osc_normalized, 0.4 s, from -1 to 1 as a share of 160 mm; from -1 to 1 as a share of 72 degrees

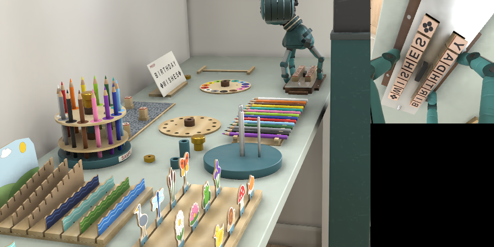R 63 -300 24, -2 0 -100, 100 -6 -2, 99, tips 0 -65 152, 45 26 152, -48 28 152. Base. Camera -179 1640 515, 30 -90 -31, -95 -29 -6

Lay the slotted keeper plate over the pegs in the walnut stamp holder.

[0.000, 0.000, -0.004, 0.000, 0.000, 0.000, -0.38, 0.000, -0.077, -0.004, 0.035, 0.041, 0.001, -0.038, 0.003, 0.000, 0.000, 0.000, 0.000]
